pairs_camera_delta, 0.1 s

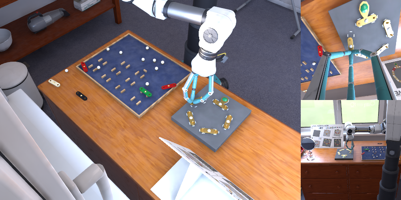R 154 -1 996, -12 69 72, -4 72 -70, 0, tips 0 -5 199, 7 4 199, -5 4 199. Base. Camera 837, -3 -63 -78

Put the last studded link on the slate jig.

position x=+0 y=+6 z=+9 rotation rx=+1.1 ry=+6.3 rz=+0.6 grip=-1 thumb thumb_x=+0 thumb_y=+5 thumb_z=-1 index index_x=-10 index_y=-5 index_z=-4 middle middle_x=+10 middle_y=-4 middle_z=-4 | base forward=+0 left=+0 turn_left=+0.0
